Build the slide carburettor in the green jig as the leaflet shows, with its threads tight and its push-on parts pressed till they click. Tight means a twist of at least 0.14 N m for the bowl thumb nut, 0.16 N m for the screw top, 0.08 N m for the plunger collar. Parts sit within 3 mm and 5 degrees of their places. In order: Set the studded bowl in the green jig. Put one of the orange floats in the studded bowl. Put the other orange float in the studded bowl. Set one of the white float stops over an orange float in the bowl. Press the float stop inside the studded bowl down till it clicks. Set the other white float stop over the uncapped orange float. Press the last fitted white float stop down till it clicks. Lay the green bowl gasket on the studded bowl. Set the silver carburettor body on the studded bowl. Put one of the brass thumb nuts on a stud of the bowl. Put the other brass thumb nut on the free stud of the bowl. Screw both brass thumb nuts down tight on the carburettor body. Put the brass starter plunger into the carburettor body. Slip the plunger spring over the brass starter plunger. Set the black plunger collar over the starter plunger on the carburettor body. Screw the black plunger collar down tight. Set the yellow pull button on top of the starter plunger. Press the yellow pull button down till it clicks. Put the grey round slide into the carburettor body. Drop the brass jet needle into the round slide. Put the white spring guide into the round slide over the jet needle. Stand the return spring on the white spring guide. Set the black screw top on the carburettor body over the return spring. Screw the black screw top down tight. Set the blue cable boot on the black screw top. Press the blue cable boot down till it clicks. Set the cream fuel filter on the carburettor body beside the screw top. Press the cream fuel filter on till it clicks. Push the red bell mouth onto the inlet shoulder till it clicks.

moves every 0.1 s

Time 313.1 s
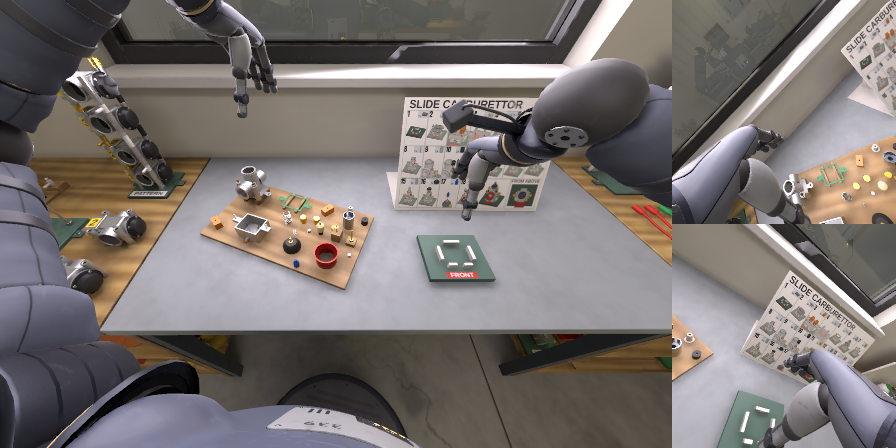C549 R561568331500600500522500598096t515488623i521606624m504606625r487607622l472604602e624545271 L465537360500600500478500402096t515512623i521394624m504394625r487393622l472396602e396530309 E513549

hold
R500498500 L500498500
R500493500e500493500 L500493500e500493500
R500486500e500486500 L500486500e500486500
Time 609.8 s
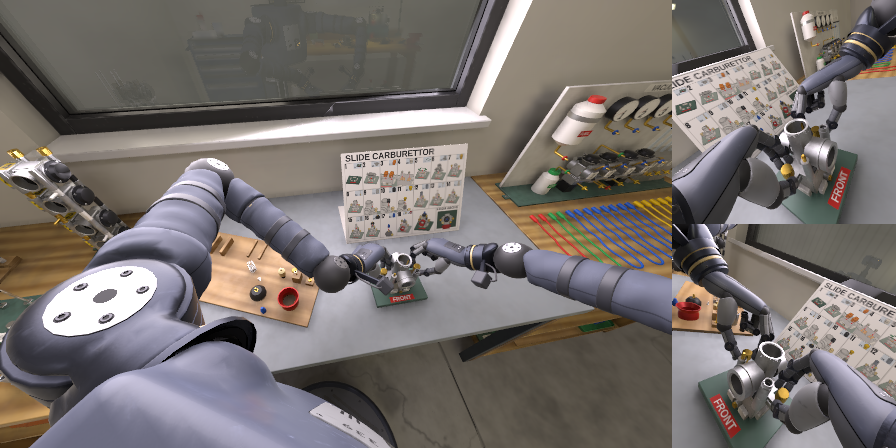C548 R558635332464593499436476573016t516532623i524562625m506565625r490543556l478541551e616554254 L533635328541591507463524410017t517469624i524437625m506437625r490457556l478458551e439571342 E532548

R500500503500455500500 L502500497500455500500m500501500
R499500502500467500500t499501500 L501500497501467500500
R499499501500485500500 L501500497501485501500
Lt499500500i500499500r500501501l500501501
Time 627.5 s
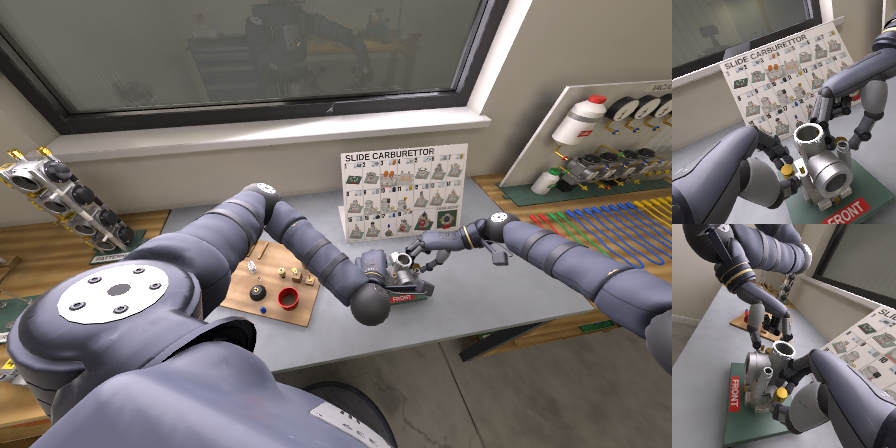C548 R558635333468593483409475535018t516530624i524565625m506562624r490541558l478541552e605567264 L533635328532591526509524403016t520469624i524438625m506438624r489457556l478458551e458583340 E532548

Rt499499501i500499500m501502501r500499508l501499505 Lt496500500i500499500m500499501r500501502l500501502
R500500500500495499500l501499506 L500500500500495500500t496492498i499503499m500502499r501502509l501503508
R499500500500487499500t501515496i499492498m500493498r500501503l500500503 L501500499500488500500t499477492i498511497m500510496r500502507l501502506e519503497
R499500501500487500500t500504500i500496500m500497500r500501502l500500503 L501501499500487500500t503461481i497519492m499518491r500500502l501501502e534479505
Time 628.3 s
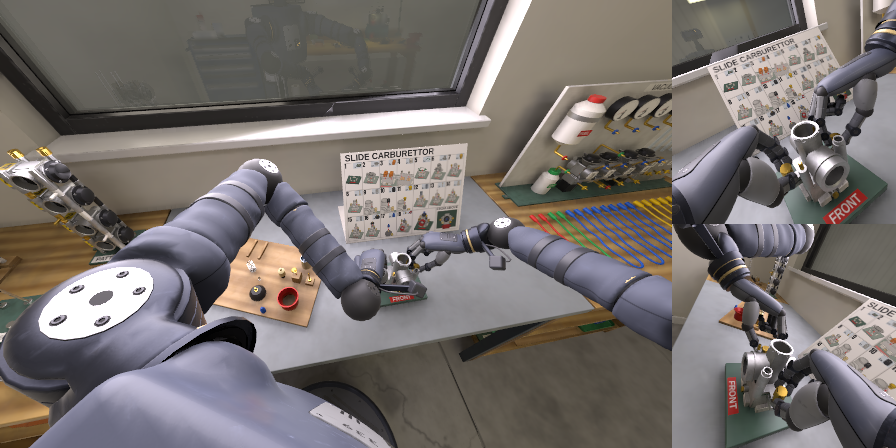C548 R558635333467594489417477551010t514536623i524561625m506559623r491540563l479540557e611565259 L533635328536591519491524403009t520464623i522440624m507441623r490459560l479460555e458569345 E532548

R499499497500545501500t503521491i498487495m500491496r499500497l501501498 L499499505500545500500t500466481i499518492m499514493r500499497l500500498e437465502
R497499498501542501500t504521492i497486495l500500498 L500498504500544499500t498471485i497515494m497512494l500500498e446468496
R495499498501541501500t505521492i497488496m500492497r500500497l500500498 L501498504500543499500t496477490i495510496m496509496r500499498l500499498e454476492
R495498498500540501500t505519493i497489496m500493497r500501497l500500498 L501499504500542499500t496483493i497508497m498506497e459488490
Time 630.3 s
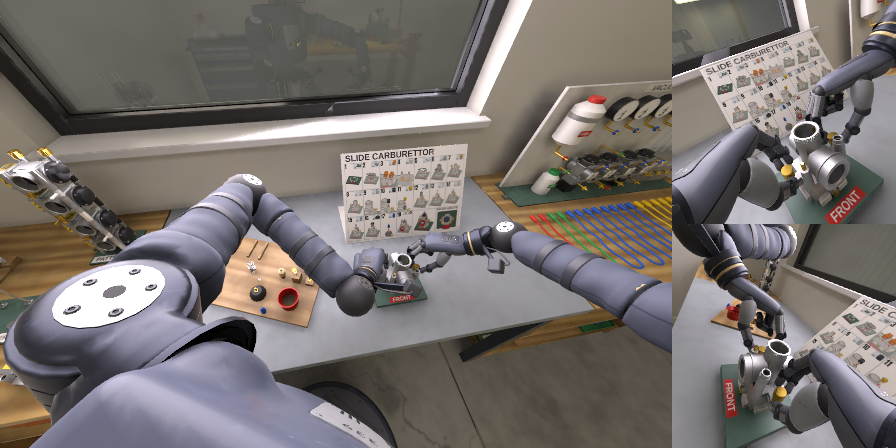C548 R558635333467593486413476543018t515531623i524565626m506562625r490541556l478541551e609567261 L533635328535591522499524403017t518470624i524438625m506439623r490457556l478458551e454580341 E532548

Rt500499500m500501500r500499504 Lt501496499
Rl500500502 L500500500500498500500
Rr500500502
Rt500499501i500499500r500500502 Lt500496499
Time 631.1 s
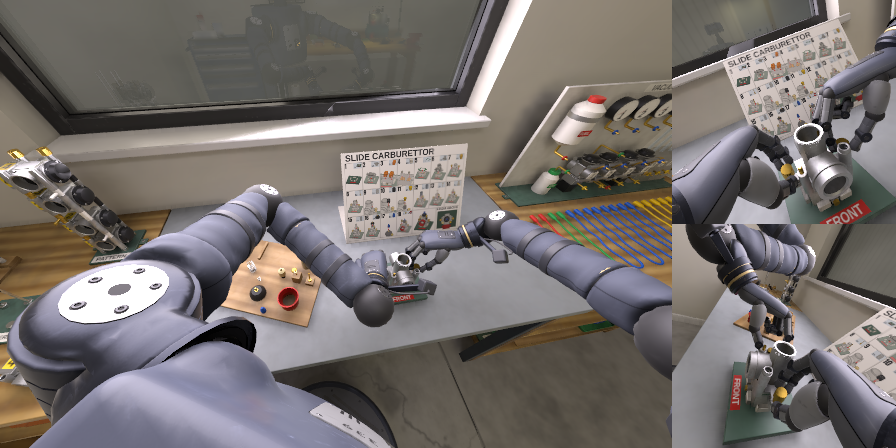C548 R558635333470593481407476528015t515532624i524562626m506561625r490540565l478539558e602569267 L533635328530591528516524404012t517466623i523439625m506440624r490460563l479461557e461584340 E532548

R500500501500502500500t501512496i499494498m500496498r499500500l501500500 L500500502500502500500t505459476i497522490m499519490r500500497l501499498e518464512
R501500499500523500500t501521492i498489496m500492496r500500497l501501498 L498499504501523500500t504465482i497520492m501517492r500500497e484460515
R501500496500538500500t502527489i498487495m500489494e547484459 L497499504500538500500t503466480r500500497l500500498e456461513
R500500496500545500500t503522491r500500497l501500497e544480457 L498499504500545500500t502466479m503515493r500499497l500500498e438462509
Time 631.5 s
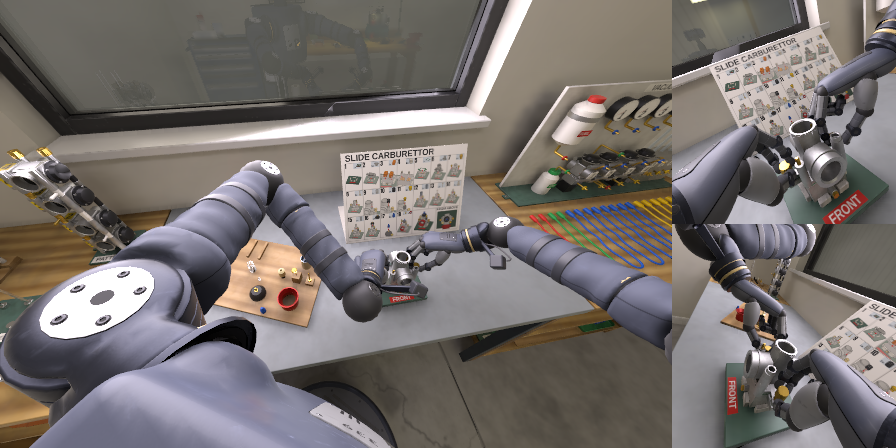C548 R558635333466593488416476549011t514535623i524561625m506561625r490540563l479540557e611566259 L533635328536591520492524403003t520460622i527443624m504442622r490459560l479460555e459569345 E532548

R499500496500545500500t504524490i498487495m499487494r500500497l500500498e533478464 L499499505500545500500t500470484i494513494m502514494l500500498e437466502
R498500497500543501500t505523491i497488496l500500498 L500499505500543499500t499478489i494510496m502510496r500499497l500499498e444468497
R497499497500542501500t505521492i497489496m499488494r500500497l500500498 L501499505500542499500t497485493i495507497m503506498l500499498e451475493
R496499498501541502500t505519493i497490496m499489495l500501498 L502500503500542499500t496490496i496506498m502504499r500499498e458489490
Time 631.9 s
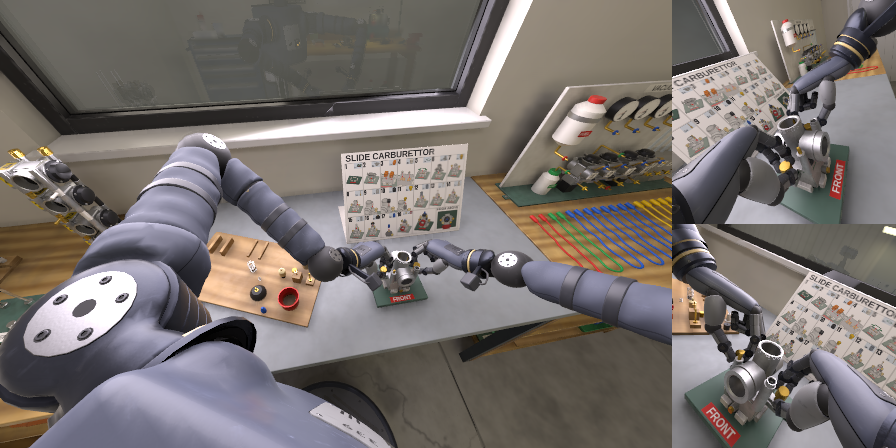C548 R558635333465594508455476586011t513535623i524560625m506561625r490540561l479540555e619552251 L533635329541591498443524422004t522461622i526440625m504442622r490458557l479460552e436557344 E532548

R498499498501534501500t505516494i498491497m500492496r500501497l500501498e485465518 L501499503500535499500t494494498i497504499m502500501l500499499
R500499498500518500500t505515496i499493498m500492497l500501498 L501498502500519499500t494491498m501501501r499499499e489495497
Rr500501498l500501498 Lt495488496i498506498m501502500
R501499500500501500500i499492497
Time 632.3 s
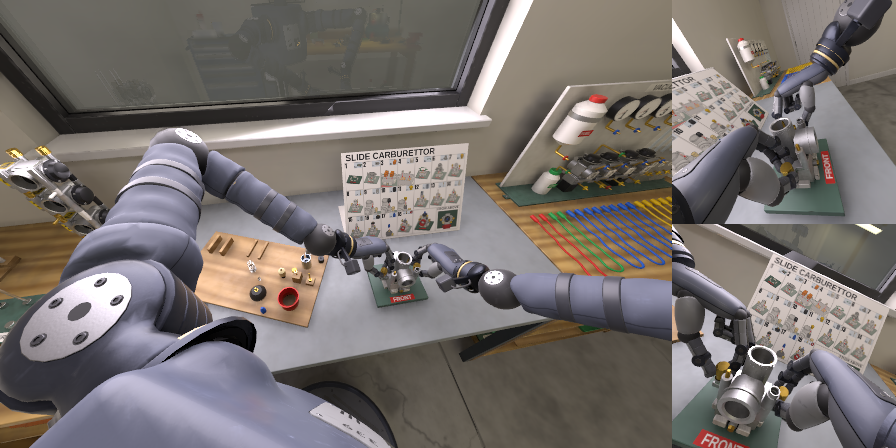C548 R558635332470593520491476597012t514534624i524561625m506561625r490541557l478541552e615543255 L533635329537591483417524449009t521464623i524439625m505441624r490457556l478458551e429554342 E532548

Rt504513496i499493497m500494497r499501499l500501499
Rt503510497i499494498m500495498 Lt497485494i499507497m500504498
R500499500501498500500t502506498i499497499m500497499r500501500 L500499500500499500500t498492497i499504498m500502499
R500499500500494500500t500501500i500499500m500499500r501500500e506509494 L501499500500495500500t500499500i500501500m500501500
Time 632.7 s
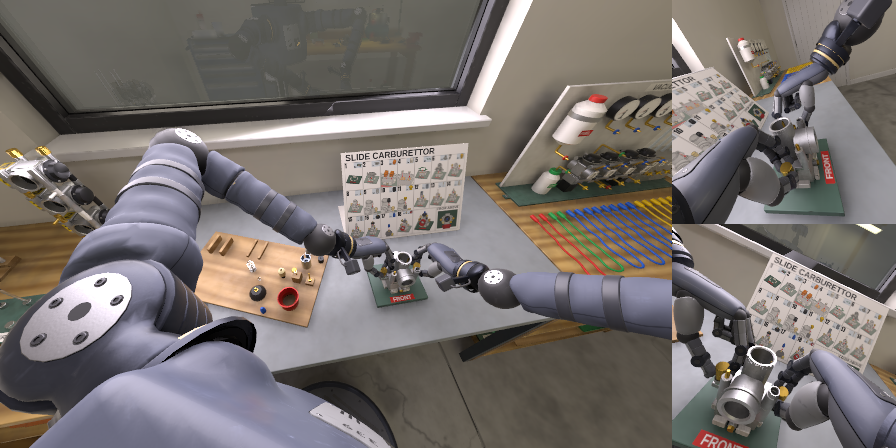C548 R558635332470593520491476597012t515534624i524561625m506561625r490542557l478542551e615543255 L533635329537591483418524449009t521464623i524439625m506441623r489457556l478458551e429554342 E532548

R500499501500485500500t500499500i500501500m500501500l500499500 L501499499500486499500t500502500i500499500m500499500e498515498
R499499503501472501500t500498500i500503500m500503500r500499500 L501499498501472499500t500502500i500498500m500498500
R500500503500462500500t500498500m500503500 L499500496500462500500
R504501503500459500500i500503500 L500500496500458500500
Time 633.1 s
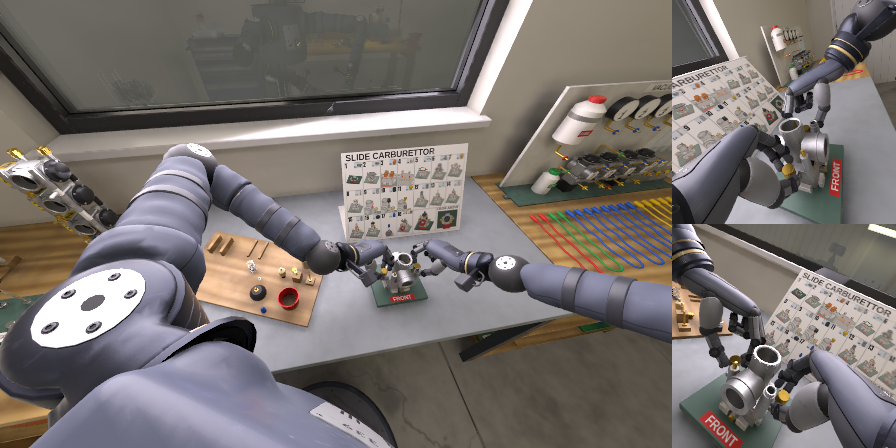C548 R557634332466593511463476590019t514529625i524563625m506563625r491541557l478541551e619553251 L533634329541591494436524427015t521468624i524437625m505440623r489457556l478458551e433563342 E532548

R504501503500458500500t500501499 L501501497500457500500
R501501503500457501500t500502499 L502501497500457500500e558539498
R498500503499457500500t500500499r500500503l501499503 L502500497500458501500t500497499
R498500501499470500500t500499500 L501500498501470501500
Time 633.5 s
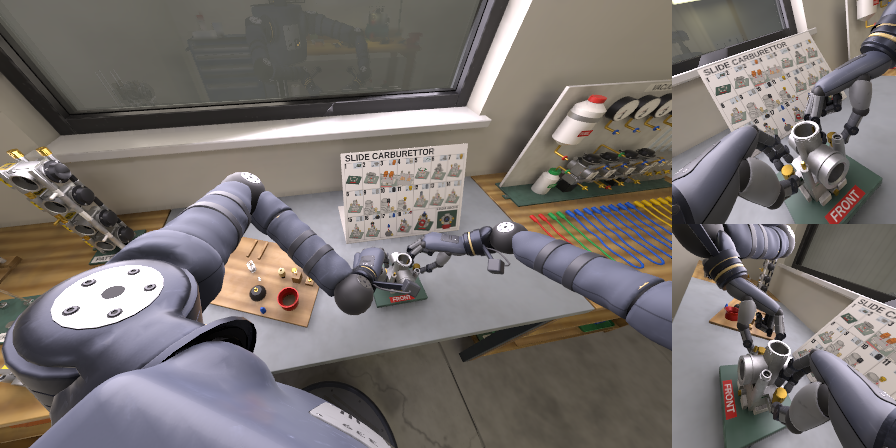C548 R558635333467593487414476544020t515530624i524565625m506564625r490541557l478541552e609566261 L533635329535591521497523403017t521469624i524436625m505439623r489457556l478458551e453580341 E532548

Rr500499504l501499503 L500500498t500496499
Rr500500502 L500500499501497500500
R499499498500500500500r500499503l500500503 Lt500496499
Lt500496499
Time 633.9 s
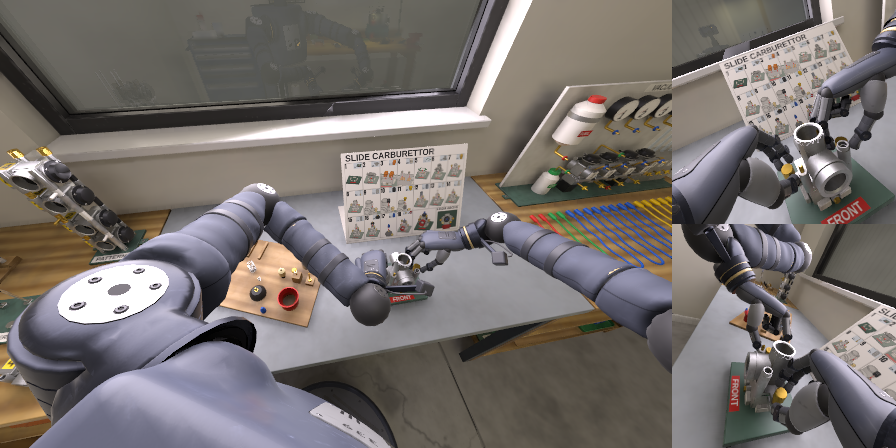C548 R558635333469593483409476535021t515529624i524565625m506564625r491541561l479540555e605567264 L533635328532591526509524403015t521468623i524436625m505439623r489457556l478458551e458583340 E532548

Rl500500502
R499500500500499500500t500502500i500498500m500498500r500500504l500499503 Lt494502501i499502500m501499502r501502507l501502506
R499500501500493500500t500504500i500496500m500496500 L500499500500494500500t495494499i499504499m501501500r501502510l501502508
R499501501500486500500 L501500499499486500500t498476491i498513496m500510496r500501506l501502505e524500498
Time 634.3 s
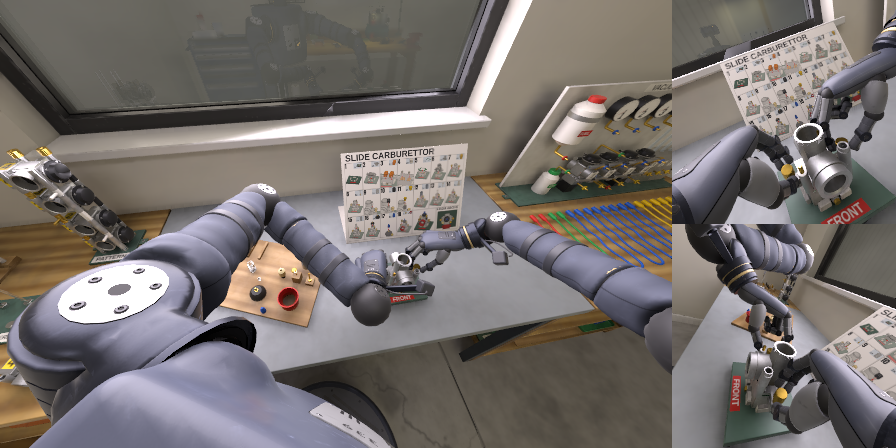C548 R558635333469593482408476531018t515530624i524563625m506563625r491540565l478539559e604567266 L533635328531591527512524404016t518469624i524438625m506439625r490459561l479460556e459584340 E532548

Rt501510497i499496498m500496498r499501500 Lt504459478i497520491m499518490r500499499l500500499e533476506
R500501500500509500500t503524491i498490496m500490495r500500497l501501498 L500500502501509500500t504460478i496521491m499518491r500500497l501500497e509462513
R501500498500529500500t504531486i497486494m499487493 L498500504501528500500t505460476i496522490m499519490r500500497
R500499497500541500500t504535483i497483493m499485492r500500497l501501497 L498500505500540500500t505462478i497521491m499518490r500500497l501499498e451460513
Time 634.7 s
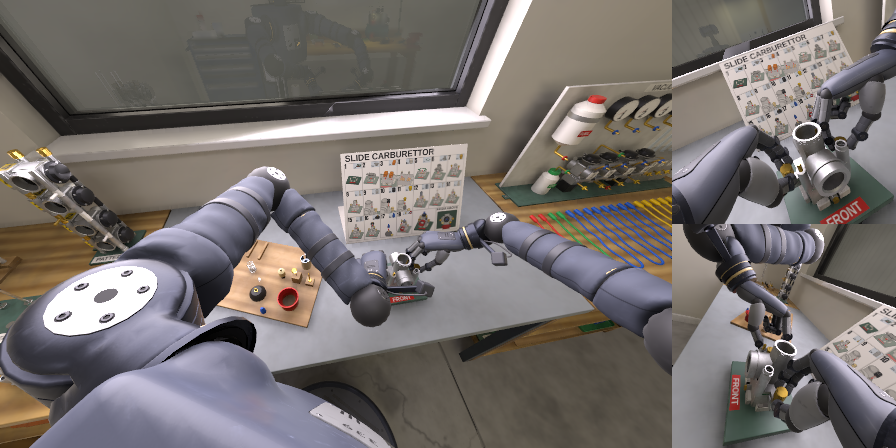C548 R558636333468593485412476541011t515534623i524561624m506559624r490540564l479539558e607566262 L533635328534591524502524403010t518465623i523439624m506440623r490459561l479461555e462573344 E532548

R500499497500545500500t505537480i497481492m499484491r500500497l501500498 L498500505500545500500t503465481i498519492m499516492l500499498e439463507
R499499498500544501500t505537481i497480492m499483491r500500497l500500498 L499499505500545500500t501471486i495512495m500513494r500499497l500500498e439467500
R497499498500542501500t505534484i497482493m499484493r500500497l500500498 L501499505500544499500t499477490i494508497m497510496l500500498e447468496
R496499498500541501500t504530486i496484494m500487494r500500497l500500498 L501499505500542499500t498483493i496506497m499507497r499499498l500499498e454478492
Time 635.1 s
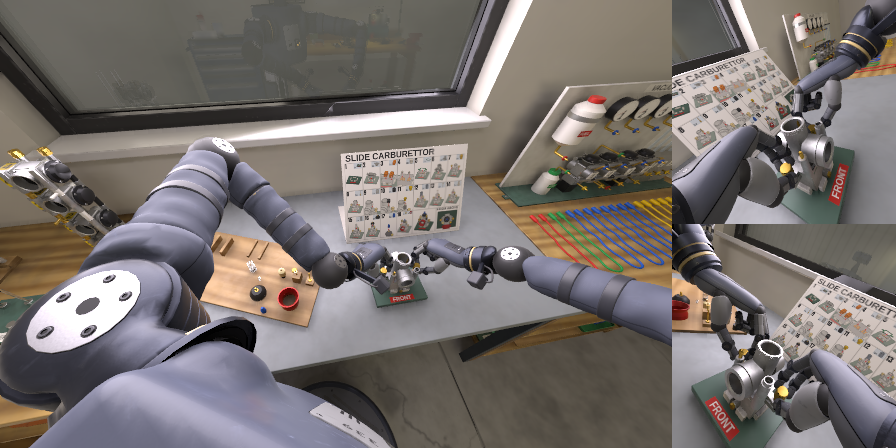C548 R558635332465593507453476585007t514536623i525561625m502555622r490540561l479540555e620555250 L533635329541591499444524420008t519464623i525441624m505441623r490458558l479460552e439558345 E532548

R495498498501540501500t505524490i497487495m503495498l500501498 L500500504500541500500t497486495i498505498m501504499e461491490
R497499499501528500500t503516495i497490497m502497499r500501497l500501498 L500500504500530499500t497487495m501503499r499499499
R498500500500512499500t503510497i498492497m502500500l500501498 L500499503t497485494i498506498m501504498r500499499
Rt501505499i498494498m501501501l500501498 Lt498481492i498508497m500506497l500499500
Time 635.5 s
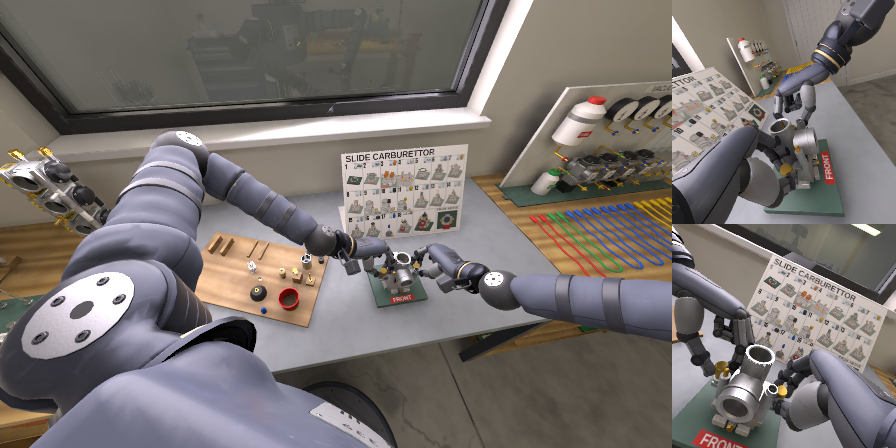C548 R559635332471593521491476597009t515535623i525562626m505557623r491541557l479541552e616543256 L533635329537591482418524449010t519465623i524440624m506441623r490457556l478459551e429555342 E532548

Rt501503499i498495498m501502501r499501499 L501500500501501500500t498476490i497511496m500510496
Rm501502501 Lt499470486i497514494m500512495
Rt501507498i498491497m501501500r499502499 Lt499469485i497515494m500512494
R499500501500500500500t502511497i498490497m500497499 Lt499470485
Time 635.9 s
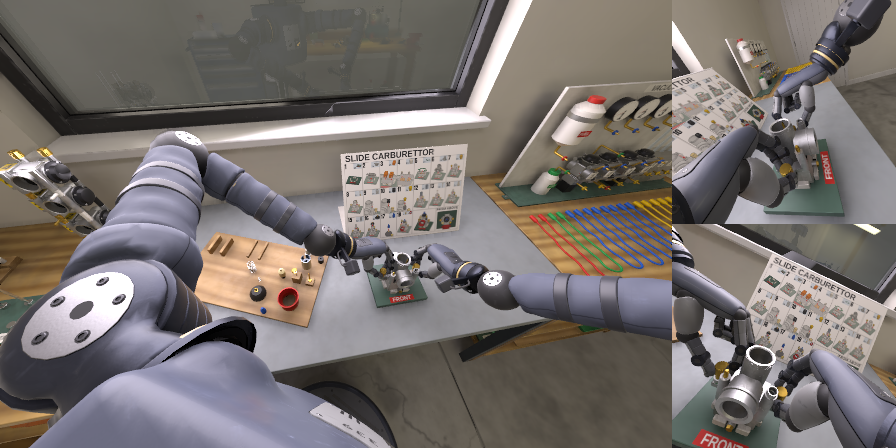C548 R558635332470593521491476597013t515533624i524562625m506559624r490541556l478542551e615542256 L533635329537591483417524449009t519465623i523440624m506441623r490457556l478458551e429555342 E532548

Rt502515495i498489496m500494497r500501500 Lt499474488i498513495m500511495
R499500501500496500500t501507498i499496499m500497499e504507496 L500500500500497500500t499488496i499506498m500505498
R499500501500492500500t500499500i500501500m500501500r500499500e509511490 L500499500500493500500t500501500i500499500m500499500
R499499502500481500500t500498500i500503500m500503500 L501500499500481499500t500502500i499498500m500498500e499518499
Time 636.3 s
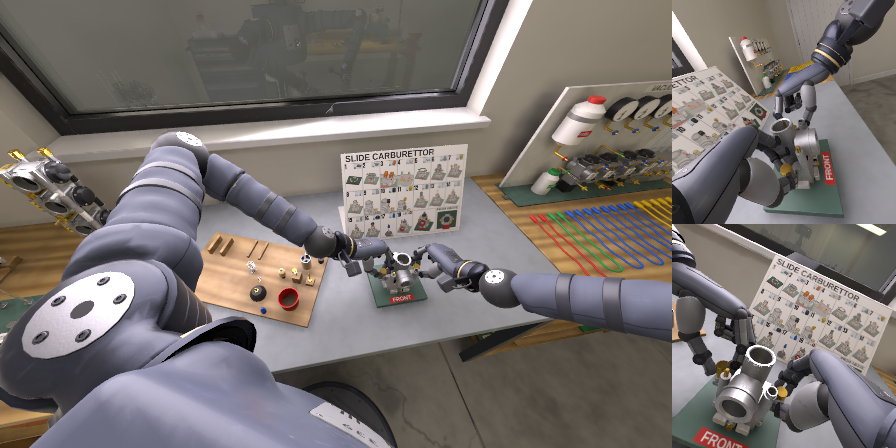C548 R558635332470593519486476596013t514533624i524562625m506559624r490542556l478542551e616544254 L533635329538591484420524445011t519466623i524440625m506440623r490457556l478458551e429556342 E532548

R499499503500468500500t500498500m500503500 L500500498500468499500
R501500504500460500500 L499500497500460500500
R504502503500458500500 L500500497500458500500
R504502503500457500500 L502500497501457500500e553537502
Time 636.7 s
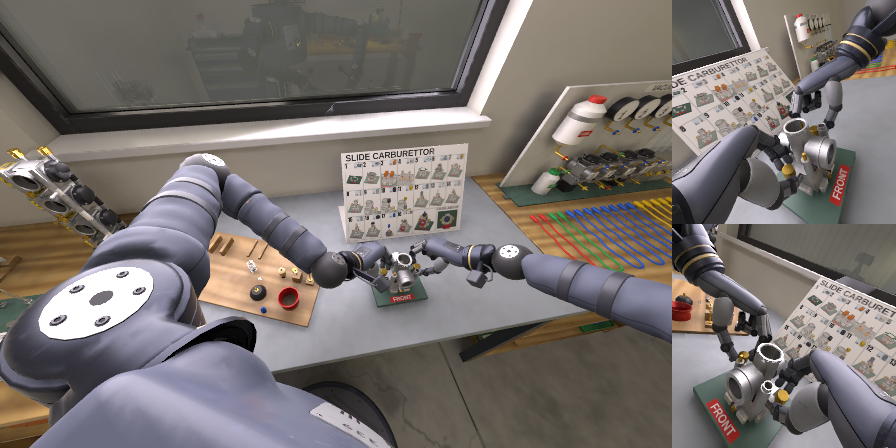C548 R558635333465594501440477576019t515529624i524564625m506562624r490542556l478542551e618559252 L533635329541591505458524412016t519469623i523438625m506439623r490457556l478458551e438569343 E532548

R501501503500457501500t500502499 L502501497501457501500t500497499
R499500502500460501500t500501500m500502501r500499502l500499501 L502500497500460501500t501496499e556536492
R498499501500476501500t500500501 L500500498500475500500t501495499i500501500
R499499500499491500500t500499500l500499501 Lt501495499
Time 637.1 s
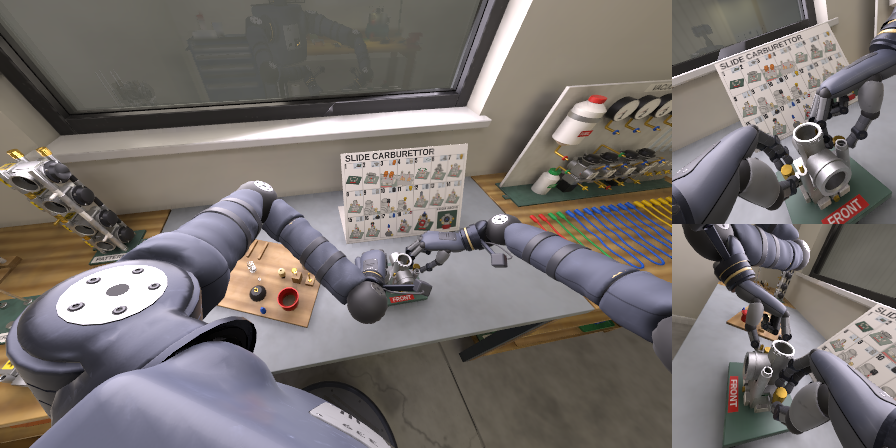C548 R558635333468593484410475536019t515530624i524564625m506563625r490541558l478541552e606567263 L533635328533591525507523403016t519469623i523438624m506439623r490457556l478458551e458583340 E532548

Rr500500502l501500502 L500500500
R499500499r500500503 Lt500494499
Rt500499500r500500504l500500502 Lt500494498
Rt500499501r500499505l500498506 Lt499496499i500498501m500497502r500501502l500501502
